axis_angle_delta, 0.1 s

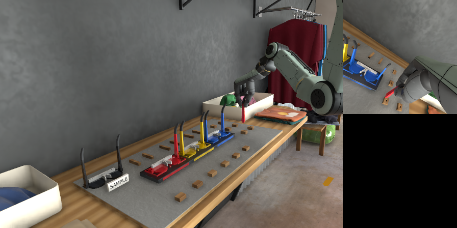R 583 -90 168, 6 1 -100, 97 25 6, 0, tips 19 44 148, 22 67 150, 8 53 76, -13 51 68. Base. Camera -265 715 436, 86 -44 -26, -47 -88 -5

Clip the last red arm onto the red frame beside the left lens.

position: -3.2 4.8 0.7; rotation: 0.54 0.64 -0.55 0.4; thumb: 0.2 1.9 -0.6; index: 0.2 -1.8 -0.7; middle: 0.0 0.0 0.0; ring: 0.0 0.0 0.1
base: 0.0 0.0 0.0
